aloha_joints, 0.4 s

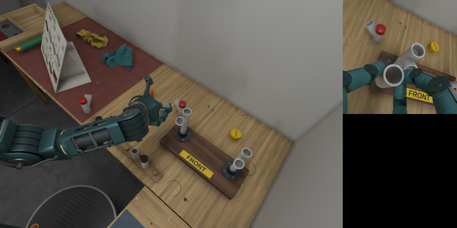R joints 54 20 87 56 -91 51, 500 -333 259, 66 -28 -70, -39 -92 1, 16, tips 0 -32 154, 7 4 152, -8 5 152. Torso joints 831. Base. Camera 120 -510 832, 54 22 -81, 44 -90 6
[0.944, 0.350, 1.517, 0.982, -1.594, 0.891, 0.11, 0.000, -0.032, 0.154, 0.007, 0.004, 0.152, -0.008, 0.005, 0.152, 0.831, 0.000, 0.000, 0.000]

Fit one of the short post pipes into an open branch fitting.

[0.869, 0.528, 1.368, 0.883, -1.360, 1.081, 0.01, 0.000, -0.005, 0.143, -0.003, -0.002, 0.146, 0.006, -0.003, 0.144, 0.831, 0.000, 0.000, 0.000]
